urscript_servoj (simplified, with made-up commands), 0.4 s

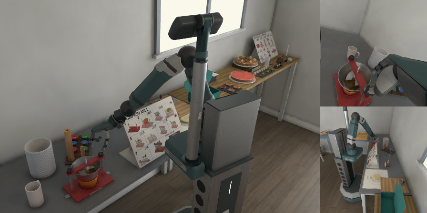R joints -69 13 124 -4 25, 228 508 190, -16 28 -94, 66 75 11, 25, tips 15 19 124, 15 75 126, 6 44 74. Torso joints 569. Base. Camera -878 866 1039, 74 -47 -48, -53 -85 2
servoj([-1.1991, 0.2314, 2.1679, -0.0698, 0.4388])
rq_move(188)
set_thumb([0.015, 0.019, 0.124])
set_index([0.015, 0.075, 0.126])
set_middle([0.006, 0.044, 0.074])
set_torso([0.569])
set_base([0.000, 0.000, 0.0000])

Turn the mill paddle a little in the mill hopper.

servoj([-1.2695, 0.3058, 2.0024, 0.0543, -0.1041])
set_base([0.000, 0.000, 0.0001])
